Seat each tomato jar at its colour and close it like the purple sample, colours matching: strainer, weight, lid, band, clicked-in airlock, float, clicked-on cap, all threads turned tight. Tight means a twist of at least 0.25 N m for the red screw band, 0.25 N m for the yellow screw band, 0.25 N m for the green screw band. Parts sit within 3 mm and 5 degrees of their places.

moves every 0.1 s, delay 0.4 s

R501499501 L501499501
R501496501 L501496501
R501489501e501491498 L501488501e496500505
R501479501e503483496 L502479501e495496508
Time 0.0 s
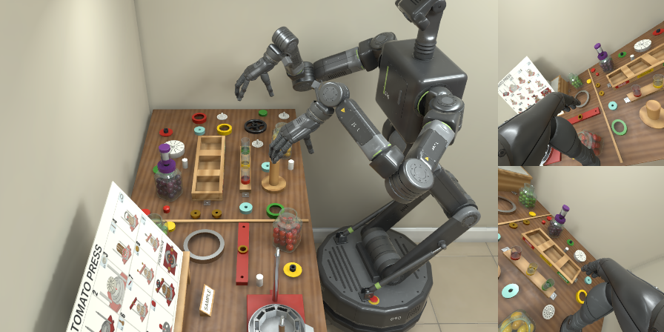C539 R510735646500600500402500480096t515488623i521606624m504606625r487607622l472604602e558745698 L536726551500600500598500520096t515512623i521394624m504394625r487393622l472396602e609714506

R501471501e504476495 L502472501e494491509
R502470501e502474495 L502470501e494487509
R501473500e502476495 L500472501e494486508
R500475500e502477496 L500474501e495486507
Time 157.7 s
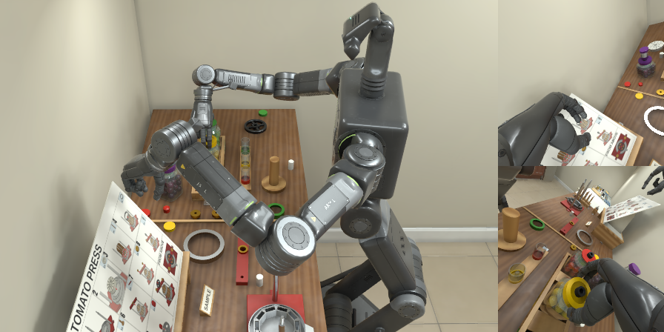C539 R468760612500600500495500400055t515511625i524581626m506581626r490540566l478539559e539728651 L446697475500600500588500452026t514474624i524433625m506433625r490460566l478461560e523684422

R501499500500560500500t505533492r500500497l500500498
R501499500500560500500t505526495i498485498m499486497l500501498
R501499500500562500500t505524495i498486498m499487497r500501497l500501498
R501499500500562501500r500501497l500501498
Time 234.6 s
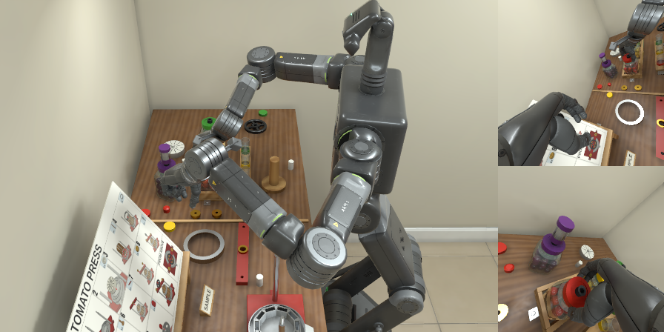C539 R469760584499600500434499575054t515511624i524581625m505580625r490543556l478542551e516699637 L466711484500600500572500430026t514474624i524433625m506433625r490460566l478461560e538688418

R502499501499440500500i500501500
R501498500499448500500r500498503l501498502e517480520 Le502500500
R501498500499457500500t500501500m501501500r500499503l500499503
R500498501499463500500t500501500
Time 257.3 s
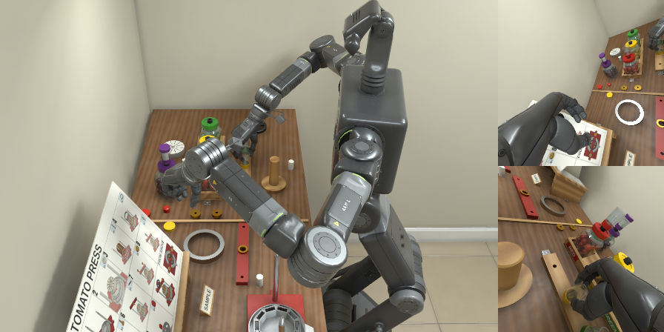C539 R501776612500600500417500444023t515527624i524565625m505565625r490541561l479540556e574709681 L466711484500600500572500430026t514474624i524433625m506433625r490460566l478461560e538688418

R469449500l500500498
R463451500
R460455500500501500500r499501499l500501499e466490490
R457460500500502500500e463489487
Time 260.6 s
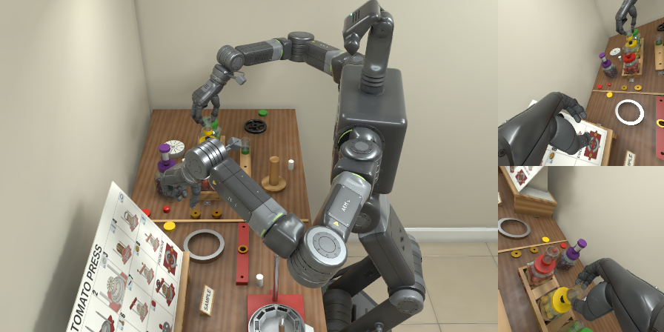C539 R469739612501600498414500449023t515527624i523565625m505565625r490543556l478542551e550701674 L466711484500600500572500430026t514474624i524433625m506433625r490460566l478461560e538688418

R502512500
R502513500t506533487
R502513501
Rt507533487i496483494m498483492
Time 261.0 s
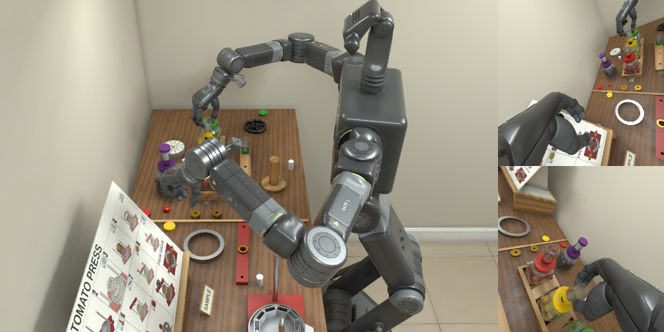C539 R469741612500600498414499449023t513527624i525565625m507566626r490543556l478542551e550702674 L466711484500600500572500430026t514474624i524433625m506433625r490460566l478461560e538688418

hold
hold
hold
R502506501
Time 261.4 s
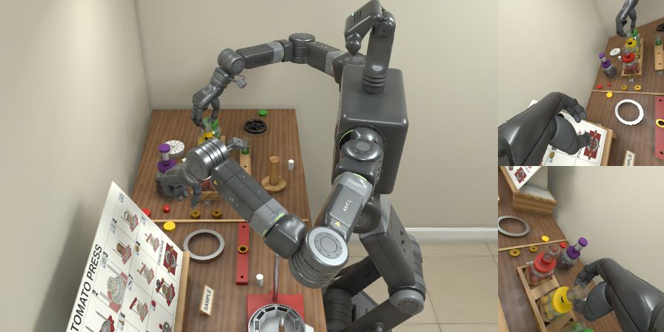C539 R469742612499600498414498449023t512528624i525564625m507566626r490543556l478542551e550703674 L467711483500600500572500430026t514474624i524433625m506433625r490460566l478461560e538688418

R502500501
R501494501
R501489501
R501489500
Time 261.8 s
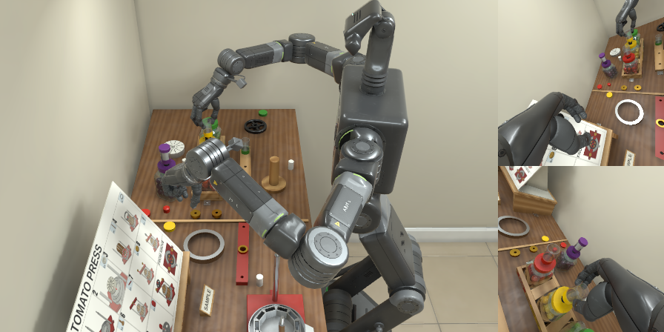C539 R469742612499600498414498449023t512527624i524564625m506566625r490543556l478542551e551703674 L467711483500600500572500430026t514474624i524433625m506433625r490460566l478461560e538688418

hold
hold
hold
Rt503533486
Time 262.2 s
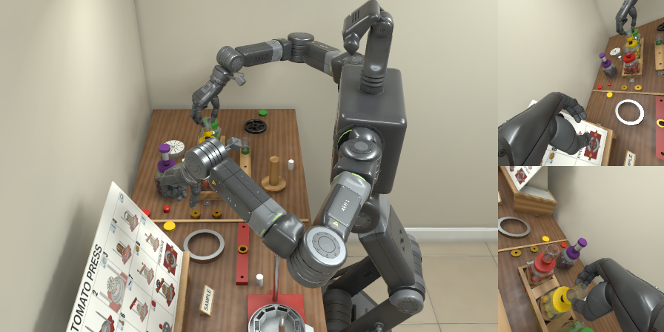C539 R469739612501600498414500449023t514527624i524565625m506566625r490543556l478542551e550702674 L466711484500600500572500430026t514474624i524433625m506433625r490460566l478461560e538688418

hold
R501500501
hold
hold
hold
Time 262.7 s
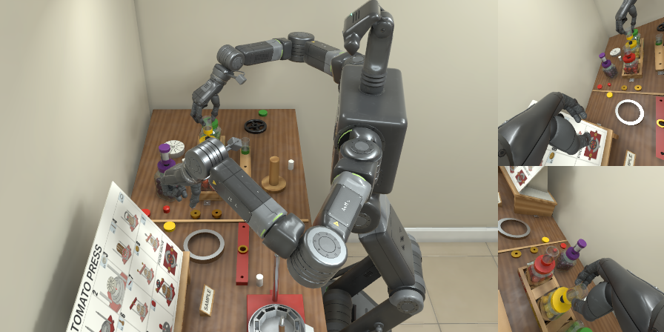C539 R469739612501600498414500449023t514527624i524565625m506566625r490543556l478542551e550701674 L466711484500600500572500430026t514474624i524433625m506433625r490460566l478461560e538688418

hold
R500501500
R500502500
R500505500
R500507501
R501510501
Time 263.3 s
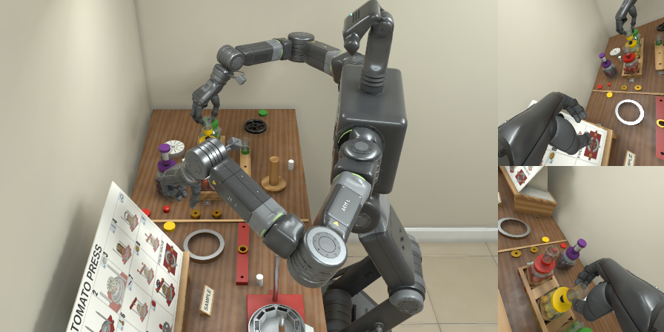C539 R469739612501600498414500449023t513527624i524565625m506566625r490543556l478542551e550702674 L466711484500600500572500430026t514474624i524433625m506433625r490460566l478461560e538688418

R501511500
R502510500t503533487
R501506500
R501502501
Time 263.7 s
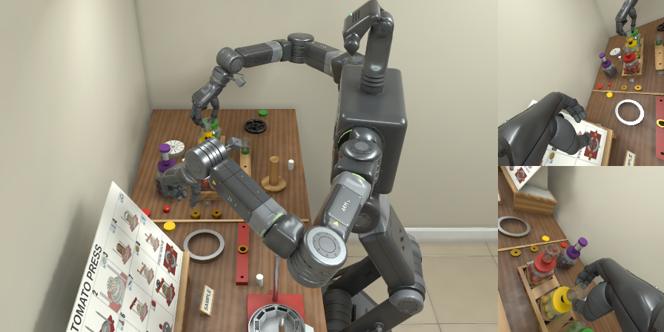C539 R468741612501600498414500449023t513527624i524565625m506566625r490543556l478542551e550702673 L466711484500600500572500430026t514474624i524433625m506433625r490460566l478461560e538688418

hold
hold
R501502501t505538483i497480493m500481492
R501503501t507546475i496475489m499476488
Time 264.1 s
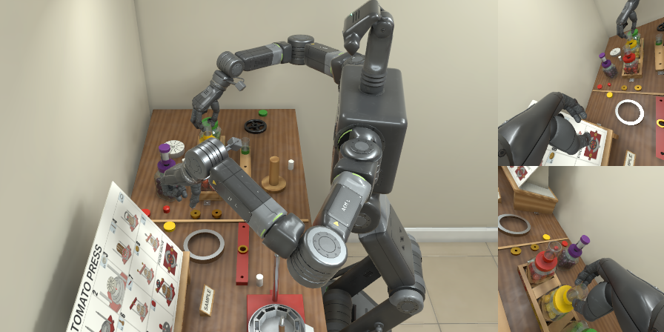C539 R469744612501600498414499449023t512527624i524565625m506566625r490543556l478542551e550704673 L466711484500600500572500430026t514474624i524433625m506433625r490460566l478461560e538688418

R501504501t507548474i496474489
R502505501
R502507501t510549473i501473489
R502509502
R502511503
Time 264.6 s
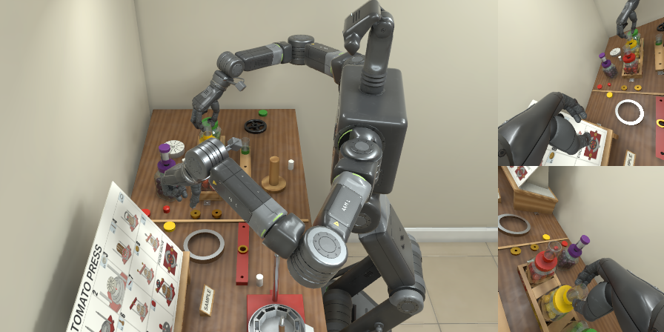C539 R469744612500600498414499449023t512527624i523565625m507566625r490543556l478542551e551704673 L466711484500600500572500430026t514474624i524433625m506433625r490460566l478461560e538688418

R502513503
R502515503
R502517503
R502518504
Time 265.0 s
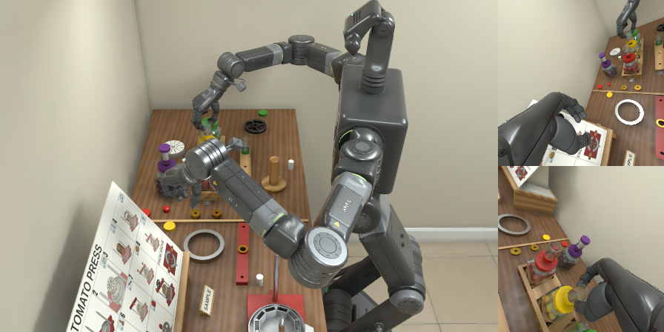C539 R469745612500600498414499449023t508526624i518564625m508565624r490543556l478542551e551704673 L466711483500600500572500430026t514474624i524433625m506433625r490460566l478461560e538688418

R503519504
hold
hold
hold
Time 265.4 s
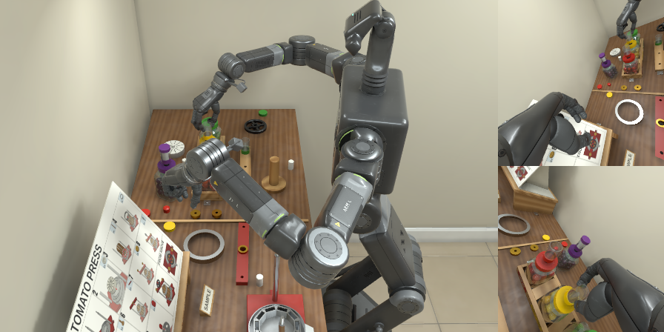C539 R469745611499600498414498449023t508527623i518564625m508565624r490543556l478542551e551705674 L467711483500600500572501430026t514474624i524433625m506433625r490460566l478461560e538688418

R501508503
R500500503e498495500
R500497502
R500495502
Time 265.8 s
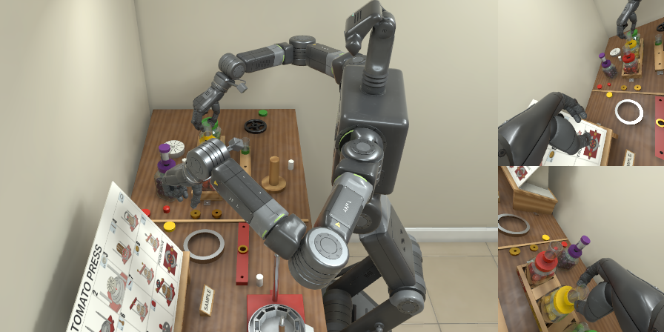C539 R469745611498600497414497449023t508527623i518564625m508565624r490543556l478542551e551705674 L467711483500600500572501430026t514474624i524433625m506433625r490460566l478461560e538688418

hold
R501496501
hold
hold
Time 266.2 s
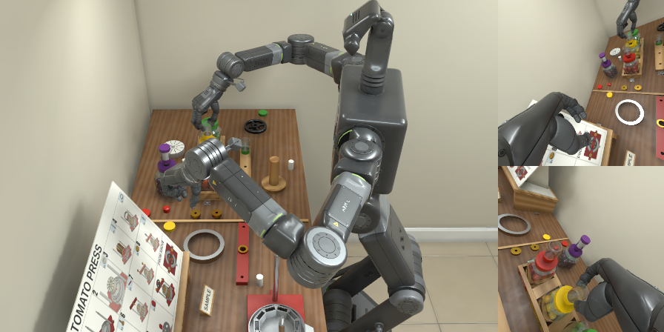C539 R469745612501600498414499449023t508526624i519564625m508565624r490543556l478542551e550703674 L466711484500600500572500430026t514474624i524433625m506433625r490460566l478461560e538688418

R501494501
R501493501500499500500
R501493500500495500500
R501495500500491500500
hold
R501498500500497500500
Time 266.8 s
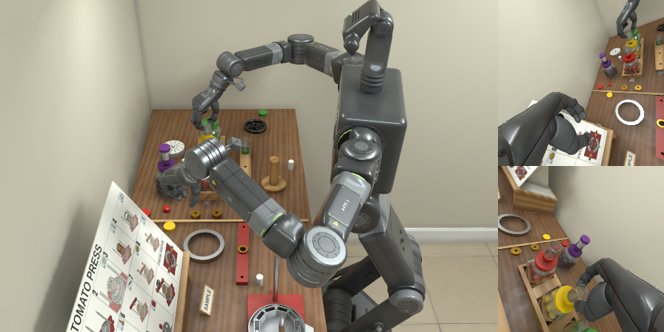C539 R469745612501600498414500449023t508526624i519564625m508565624r490543556l478542551e550703674 L466711484500600500572500430026t514474624i524433625m506433625r490460566l478461560e538688418

R502500500
R502503500
hold
hold
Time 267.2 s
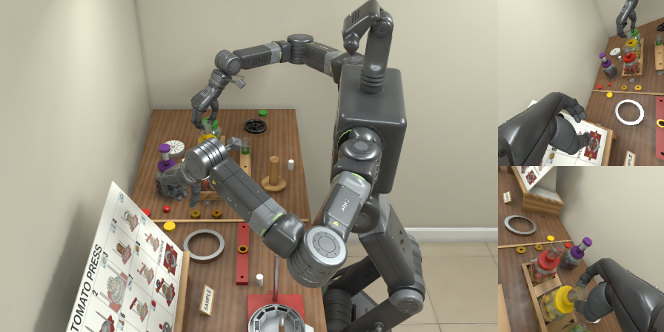C539 R468744612501600498419500442023t508526624i519564625m508565624r490543556l478542551e550703673 L466711484500600500572500430026t514474624i524433625m506433625r490460566l478461560e538688418

hold
hold
Rt507528490i501486495m498487495
Rt500501500i500500501m500499500
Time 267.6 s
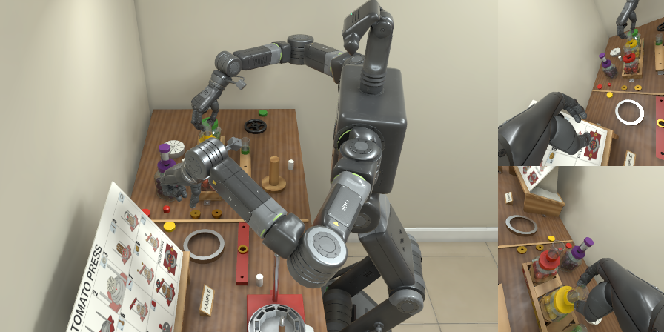C539 R469745612501600497419499442023t508526624i519564625m508565624r490543556l478542551e550704673 L466711484500600500572500430026t514474624i524433625m506433625r490460566l478461560e538688418

Rt500499500i499501500m500501500
Rt500499500i499502500m501502500
Rt500499499i499502499
Rt500499500i499503500m501502500
Rt503492500i500510500m500507500r500499504l500499503
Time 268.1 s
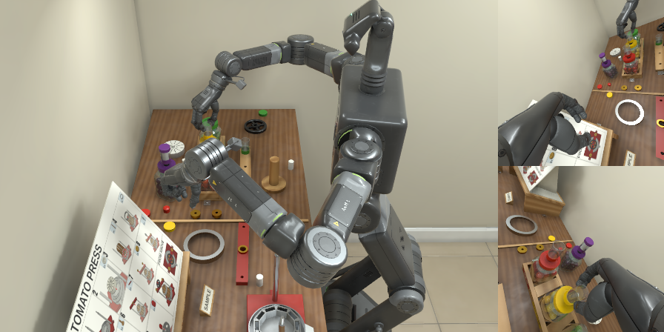C539 R469745612501600498419500442026t508524624i520565626m508566625r490543556l478542551e550704673 L466711484500600500572500430026t514474624i524433625m506433625r490460566l478461560e538688418

Rt505494500i501509500m499506500
Rt505497500i501505500r500498507l501498506
Rt503501500i501502500m499500500l500499503
R501494500t502502500i501501500r500501503l500500503
R501484500i501501500r500500502l500500502
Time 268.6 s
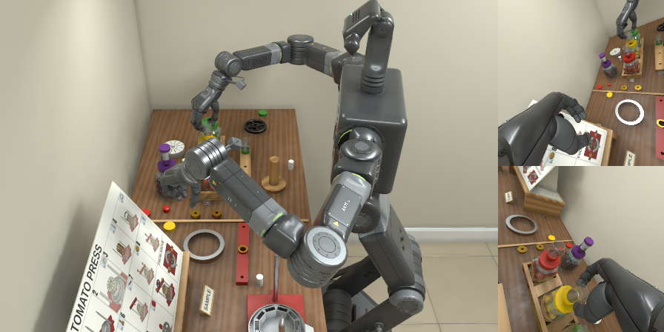C539 R469745612501600498419500442034t509521624i519569625m508571625r490543556l478542551e550704673 L466711484500600500572500430026t514474624i524433625m506433625r490460566l478461560e538688418

R501474501500499501500t501499500i503502500m500502500r500500502
R503468502r500499502
R509472506500499500500l501500501
R517482511500498500500r500499501
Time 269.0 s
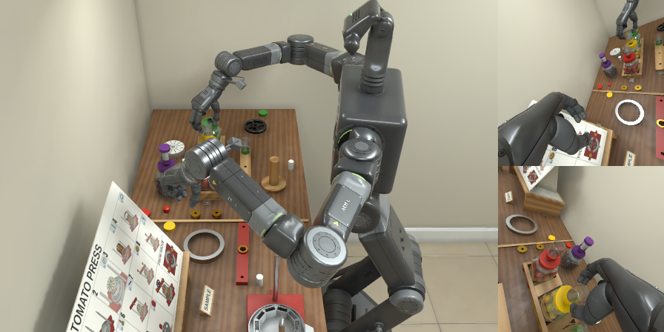C539 R469745612502600498419500442041t514518624i521574625m507574625r490541563l478540556e550704673 L466711484500600500572500430026t514474624i524433625m506433625r490460566l478461560e538688418

R527499517
R536514524501498500500l500499501
R540526526501498500500
R540533527500497500500
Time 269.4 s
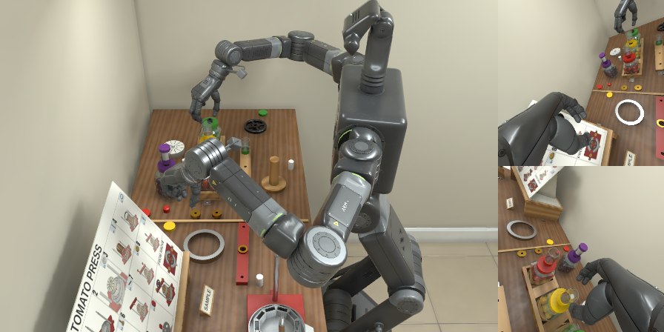C539 R470734613501600498419499441043t515518624i524576625m507576625r490541565l478540558e550700674 L466711484500600500572500430026t514474624i524433625m506433625r490460566l478461560e538688418

R538538525500498500500
R535541523500498500500
R532544520501498500500
R527546518501498500500
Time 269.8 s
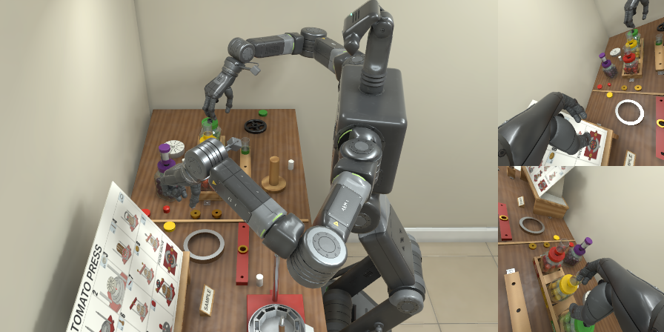C539 R482738621500600499421500439044t515518624i524576625m507576625r490540566l478539559e564700680 L466711484500600500572500430026t514474624i524433625m506433625r490460566l478461560e538688418

R519541513500498500500
R512532508500498500500
R506520504
R502510502
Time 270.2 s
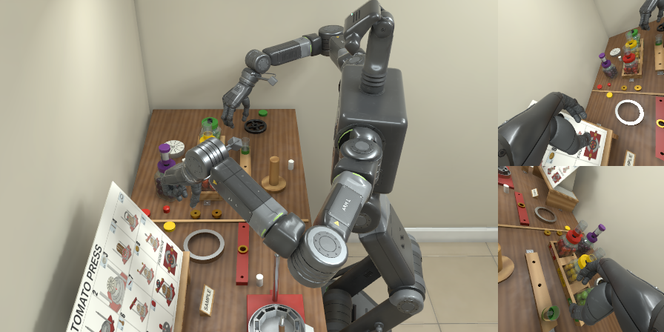C539 R496754630500600499423500436044t515518624i524576625m507576625r490540566l478539560e581700684 L466711484500600500572500430026t514474624i524433625m506433625r490460566l478461560e538688418

hold
hold
hold
hold
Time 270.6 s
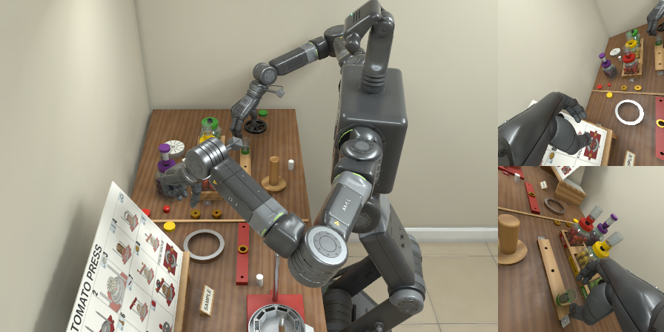C539 R501767634500600500424500434044t515518624i524576625m507576625r490540566l478539560e586701684 L466711484500600500572500430026t514474624i524433625m506433625r490460566l478461560e538688418

hold
R499499499
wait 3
R500507500
R500515500t500502500i500498500m499498500e495502499
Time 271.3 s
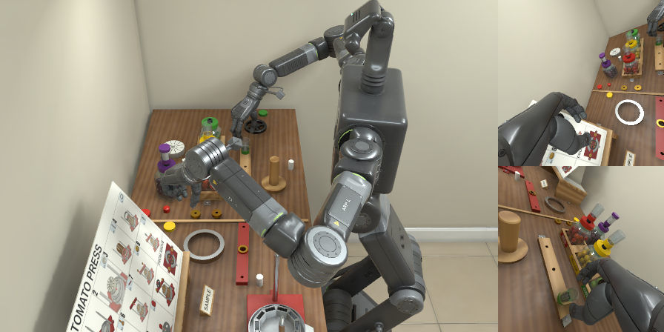C539 R501768634500600500424500435044t515518624i524576625m507576625r490540566l478539560e585701684 L466711484500600500572500430026t514474624i524433625m506433625r490460566l478461560e538688418

R501521500t500504500i500495500m499495500
R500519500
R500513499t500503500i500496500m500496500
R500506500t500503500i500496500m500496500
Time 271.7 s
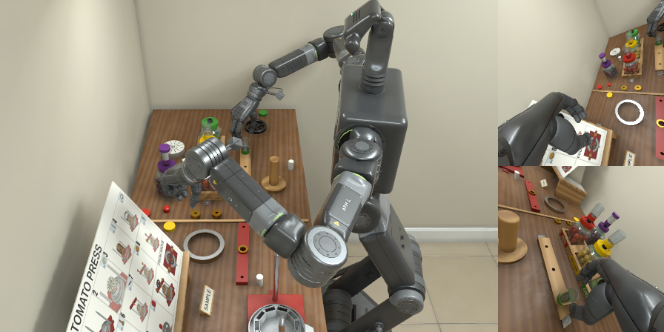C539 R501770634500600500424500435044t515518624i524576625m507576625r490540566l478539560e585701684 L466711484500600500572500430026t514474624i524433625m506433625r490460566l478461560e538688418

Ri500496500m500496500
R501501500t500503500i500496500m500496500
Rt500503500i500496500m500496500
R500500500i500496500m500496500
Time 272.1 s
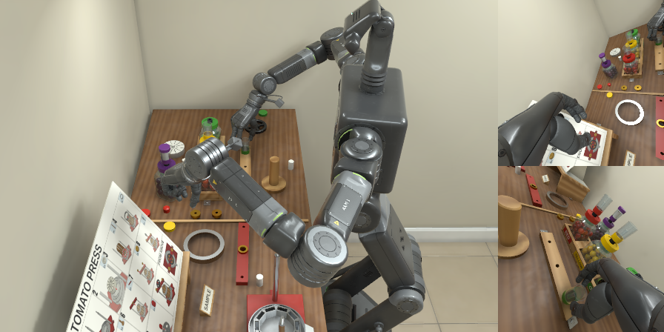C539 R501776633500600500424500434034t515522624i524571625m506571625r490540566l478539560e583703684 L466711484500600500572500430026t514474624i524433625m506433625r490460566l478461560e538688418

Rt500499500i500501500m501500500
Rt501512498i499495499m500495498r500501499l501500499
Rt503525492i498489496m500489495r500500497l501500497
R500494500t504534487i498483494m499485493
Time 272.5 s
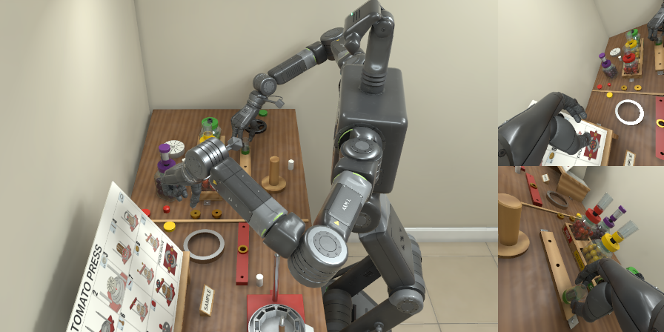C539 R501777633500600500424500435027t515524624i524566625m506566625r490540566l478539560e583703684 L466711484500600500572500430026t514474624i524433625m506433625r490460566l478461560e538688418

R500484500t503532488m499485493r500500497l501500497
R497470501i497482494m499483493r500500497l501501497
R493459502t503531488r500500497
R485452503500499500500r500500497l500500498
R477449505t503532487i498483494m500485493r500501497l500500498
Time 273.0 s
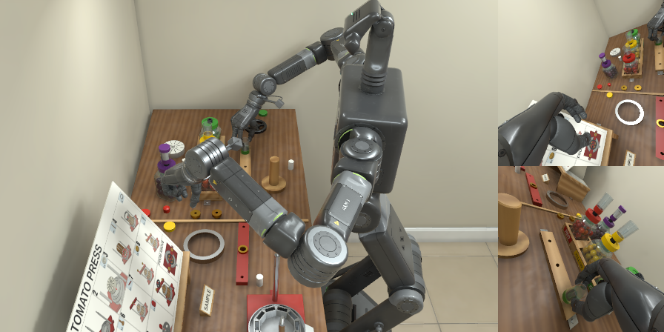C539 R501777634500600500424500435024t515527624i524565625m506565625r490540564l479539558e583703684 L466711484500600500572500430026t514474624i524433625m506433625r490460566l478461560e538688418

R468449507
R463452508500499500500
R459456509r500501498l500501499e464497494
R457460510500499500500
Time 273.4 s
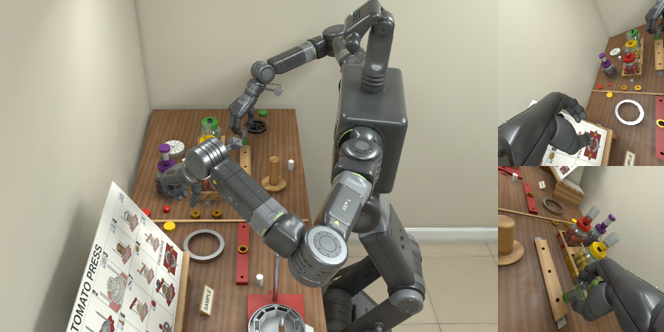C539 R498762634500600500425500434023t515527624i523565625m505564625r490540560l479540554e584700684 L466711484500600500572500430026t514474624i524433625m506433625r490460566l478461560e538688418

R459468509
R465480508500499500500r499501499l500501499
R474494506
R484505504
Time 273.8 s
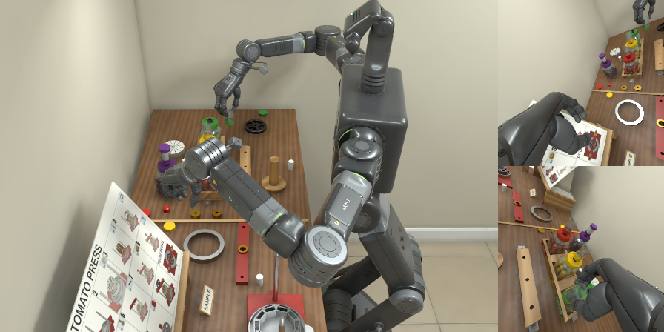C539 R484744637500600500425500433023t515527624i524564625m506565625r490541558l479540552e573699683 L466711484500600500572500430026t514474624i524433625m506433625r490460566l478461560e538688418

R494510502
R499508501
hold
hold
